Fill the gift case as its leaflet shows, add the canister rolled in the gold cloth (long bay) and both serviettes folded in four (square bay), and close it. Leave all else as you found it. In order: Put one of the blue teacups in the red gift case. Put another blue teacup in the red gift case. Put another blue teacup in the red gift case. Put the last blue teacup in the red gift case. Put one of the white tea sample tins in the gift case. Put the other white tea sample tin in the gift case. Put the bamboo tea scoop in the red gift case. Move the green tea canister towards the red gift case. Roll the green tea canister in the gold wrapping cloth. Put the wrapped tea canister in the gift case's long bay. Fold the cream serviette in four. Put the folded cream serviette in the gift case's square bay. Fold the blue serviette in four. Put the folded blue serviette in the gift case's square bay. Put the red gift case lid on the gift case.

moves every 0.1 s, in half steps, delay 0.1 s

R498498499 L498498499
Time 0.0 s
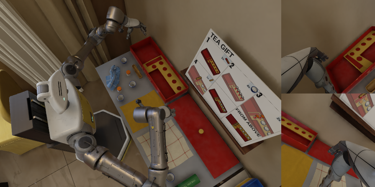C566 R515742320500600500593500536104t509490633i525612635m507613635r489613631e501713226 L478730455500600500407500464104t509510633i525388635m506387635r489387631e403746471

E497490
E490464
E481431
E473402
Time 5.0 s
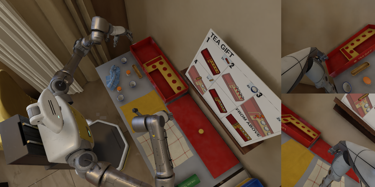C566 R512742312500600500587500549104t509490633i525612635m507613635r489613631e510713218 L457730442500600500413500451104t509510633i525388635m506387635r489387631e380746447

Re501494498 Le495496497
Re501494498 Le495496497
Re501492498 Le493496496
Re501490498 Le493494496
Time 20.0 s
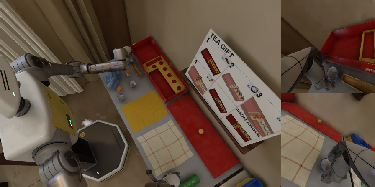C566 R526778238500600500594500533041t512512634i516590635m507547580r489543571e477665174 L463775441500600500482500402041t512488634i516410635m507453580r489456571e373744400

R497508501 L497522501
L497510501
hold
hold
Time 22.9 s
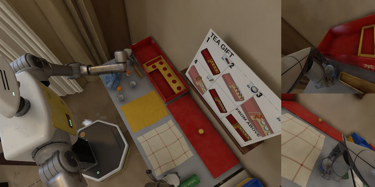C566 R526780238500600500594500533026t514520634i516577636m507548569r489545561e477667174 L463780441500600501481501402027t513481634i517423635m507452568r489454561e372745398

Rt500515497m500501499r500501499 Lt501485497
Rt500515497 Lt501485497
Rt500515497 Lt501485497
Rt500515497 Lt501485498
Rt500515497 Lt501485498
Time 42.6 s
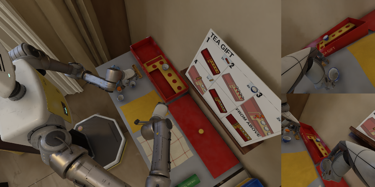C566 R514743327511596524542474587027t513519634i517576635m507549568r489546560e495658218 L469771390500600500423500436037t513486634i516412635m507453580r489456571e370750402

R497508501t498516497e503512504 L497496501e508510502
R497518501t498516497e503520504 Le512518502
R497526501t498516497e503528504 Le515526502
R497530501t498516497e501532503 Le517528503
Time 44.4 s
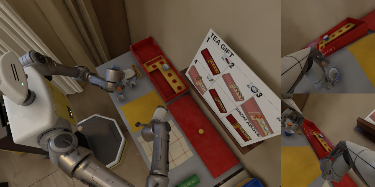C566 R514758327511597524543474586027t513519634i517576635m507549568r489546560e495673218 L469771390500600500423500436037t513486634i516412635m507453580r489456571e377762403

R497496535494524506500t498516497 L496500503494500494500
R496494544494530506500t498516497 L495500504494500494500
R495494545493534505500t498516497 L496500503494500494500
R495496545492534507500t498516497 L496500503494500494500
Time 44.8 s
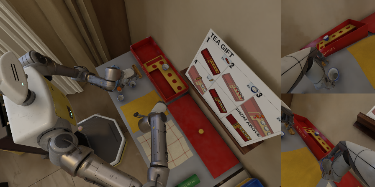C566 R513758335510598518560480577027t513519634i517576635m507549568r489546560e498679224 L469771390503600496423500437037t513486634i516412635m507453580r489456571e375763403

R497496546493534508500t498516497 L496502503492500493500
R498494545493534508500t498516497 L497502501492500493500
R498494545492534507500t498516497 L496500503494500494500
R495496545492532507500t498516497 L496500503494500494500
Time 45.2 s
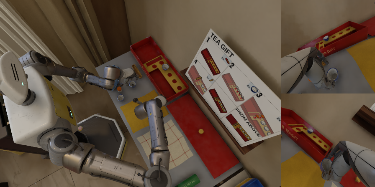C566 R513757344507599511579488560027t513519634i517576635m507549568r489546560e503686238 L469772390507599491423500437037t513486634i516412635m507453580r489456571e372764402

R497496546493532505500t498516497 L496500503492500493500
R497496546493534505500t498516497 L497500501492500493500
R498496545492534507500t498516497 L497500501494500494500
R501496544492532507500t498516497 L496502503494500494500
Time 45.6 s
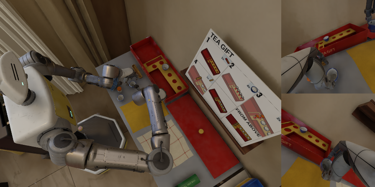C566 R513757353503600504592495540027t513519634i517576635m507549568r489546560e506690255 L469772390511598486423500437037t513486634i516412635m507453580r489456571e369764402

R504498546495532504500t498516497 L495502502494500494500
R508498548496534503500t498516497 L497500501492500493500
R514502549497534501500t498516497 L497500501492500493500
R520502550500534500500t498516497 L497500501494500494500
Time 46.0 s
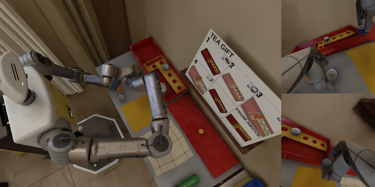C566 R515757363499600500599501516027t513519634i517576635m507549568r489546560e507693272 L469772390515597481423500437037t513486634i516412635m507453580r489456571e365765402

R523504549501534498500t498516497 L497500501494500494500
R523504549499534497500t498516497 L497500501494500494500
R521504548499534497500t498516497e482496582 L496500500494500494500
R524506548501534498500t498516497e480488581 L496502500494500494500
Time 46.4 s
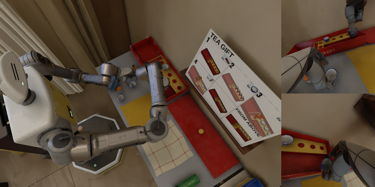C566 R520758374499600500599501490027t513519634i517576635m507549568r489546560e504695288 L469773391519595476423500437037t513486634i516412635m507453580r489456571e362766401

R532512545501530498500t498516497 L497508501496500495500
R539520545501526498500t498516497 L500512500497500496500
R546532540501522498500t498516497 L498516499
R553536537501518498500t498516497 L498518499
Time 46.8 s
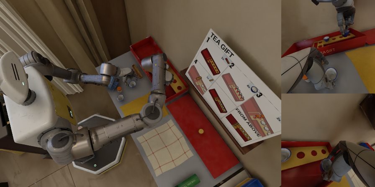C566 R528762384499600499595500469027t513519634i517576635m507549568r489546560e499694305 L468775391522594474423500437037t513486634i516412635m507453580r489456571e359767400

R560530536501512498500t498516497 L498520499
R559520533t498516497 L499518497
R550510526t498516497e458488563 L497512496e496498503
R535504515t498516497 L497508496
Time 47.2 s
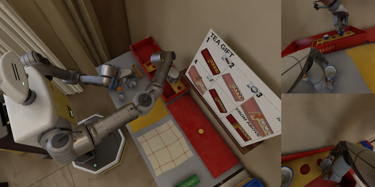C566 R540769392498600499592501461027t513519634i517576635m507549568r489546560e490695320 L468779391522594473423500437037t513486634i516412635m507453580r489456571e357767399

R517498507t498516497
R504498500t498516497
Rt498516497i501486497
R500498496501500498500t498516497
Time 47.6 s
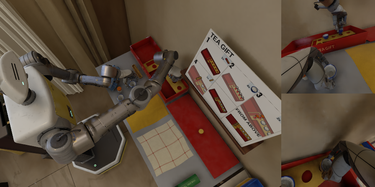C566 R544769394500600499592500462027t513519634i517576635m507549568r489546560e486693326 L468780391522594474423500437037t513486634i516412635m507453580r489456571e356767400

Rt498516497
Rt498516497
R497496494t498516497i502485497 L499498497
R498496492t498516497
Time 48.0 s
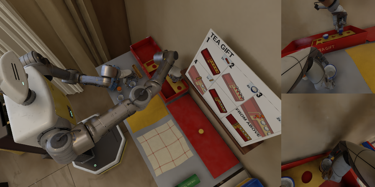C566 R544769394500600500592500461027t513519634i516576635m507549568r489546560e486693326 L468780391522594474423500437037t513486634i516412635m507453580r489456571e356767400

Rt498516497
Rt498516497
Rt498516497
Rt498515497 Lt500502500i500501500
R498498499t498515498i502486497 L499498497t500499500i500504500
R498500499t498515498 Lt500498500i500505500
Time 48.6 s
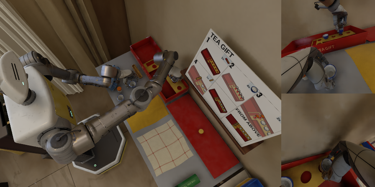C566 R544769393500600500592500461027t513519634i516576635m507549568r489546560e486694326 L468780391522594474423500437038t512487634i516413635m507453580r489456571e356767400

R497502498t498515498 Li500505500
R497504496t497515497 Lt500498500i500505500
Rt497514497 Lt500498500i500504500
R499502497t497514497 Lt500497500i500504500
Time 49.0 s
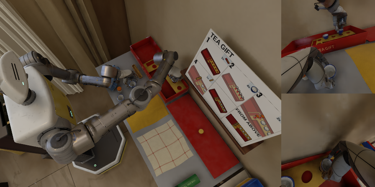C566 R544770394500600500592500461027t513519634i517576636m507549568r489546560e486694326 L468780391522594474423500437032t513484634i516419635m507453580r489456571e357767400

R499502497t497514498 Lt501497500i500504500
R497502496t497514498 Lt501496500i500504500
R497502496t497514498 Lt501496500i500501500
R497502496t497515497i501487497 Lt500497500i500503500
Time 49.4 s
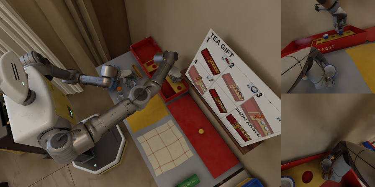C566 R544771394500600500592500461027t513519634i517576636m507549568r489546560e485694327 L468780391522594474423500437028t513482634i516422635m507453580r489456571e357767400

R497502496t497515497 Lt500493499i501508498m500500498r500500498
R497504496t498515497 Lt500489498i501513497m500500496r500500497
R497506496t498514498 Lt500488498r500500497
R497498496t498514498 Lt501487498i501512498m500500497r500500497
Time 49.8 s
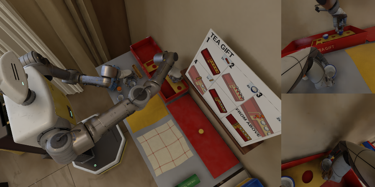C566 R544772394500600500592500461027t513519634i517576635m507549568r489546560e485695327 L468780390522594474423500437027t513481634i517423635m507453578r489456570e357767400

Rt498514498 Lt501487498m500500497r500500497
Rt498514498 Lt501487498m500500497r500500497
Rt498514498 Lt500487498m500500497r500500497
Rt498514498 Lt500487498m500500497r500499497
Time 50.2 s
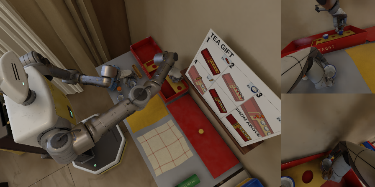C566 R544772394500600500592500461027t513519634i517576635m507549568r489546560e485695327 L468780391522594473423500437026t514480634i516423635m507453573r489456566e357767400

R497496496t498514498 Lt500487498m500500497r500499497
Rt498514498 Lt500487498m500500497r500499497
Rt498514497 Lt500487498m500499498r500499498
R498494495t498514497 Lt500487498m500499498
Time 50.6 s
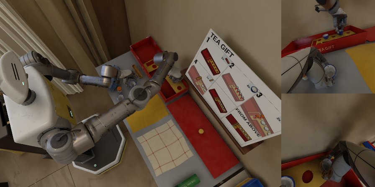C566 R544772394500600500592500461027t513519634i517576635m507549568r489546560e485695327 L468780391522594474423500437026t514480634i516423635m507453570r489455562e357767400

R499494493t498514497 Lt500487498r500499499
Rt497514498 Lt500487498
R498500495t497514498 Lt500487498
Rt497514498 Lt500487498
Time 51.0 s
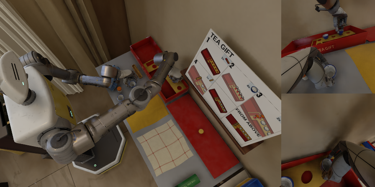C566 R544772393500600500592500462027t513519634i517576635m507549568r489546560e485695327 L468780390522594474423500437027t514480634i516423635m507452568r489454560e357767400

R497500496t497514498 Lt500487498
R498500495t497514498 Lt500487498
R498502495t497514498 Lt500487498
Rt497514497 Lt500487498
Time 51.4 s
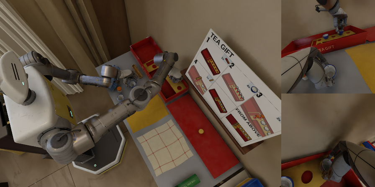C566 R544772393500600500592500462027t513519634i517576635m507549568r489546560e485695327 L468780391522594474423500437027t514480634i516423635m507452568r489454560e357767400

R497500496t497514497 Lt500487498
R497500496t497514497 Lt500487498
Rt497514498 Lt500487498
Rt497514498 Lt500487498
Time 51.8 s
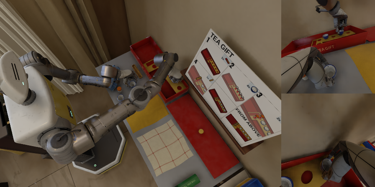C566 R544773393500600500592500461027t513519634i517576635m507549568r489546560e485695327 L468780391522594474423500437027t514480634i516423635m507452568r489454560e357767400

Rt497514498 Lt500487498
Rt497514498 Lt500487498
Rt498510498i501491498 Lt500487498
Rt499503500i500497500 Lt500487498
Rt500499500i500501500 Lt500487498
Lt500487498
Ri500501500 Lt500487498
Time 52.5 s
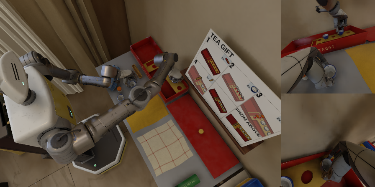C566 R544773393500600500592500461030t513517634i516578636m507549568r489546560e485695327 L468780391522594474423500437027t514480634i516423635m507452568r489454560e357767400

Rt500499500i500501500 Lt500487498
Rt499497500i500503500 Lt500487498
Rt499494500i500508500m500499504r500499504 Lt500487498
Rt499496500i500507500m500499506r500497507 Lt500487498
Rt500499500m500500506r500497507 Lt499487498
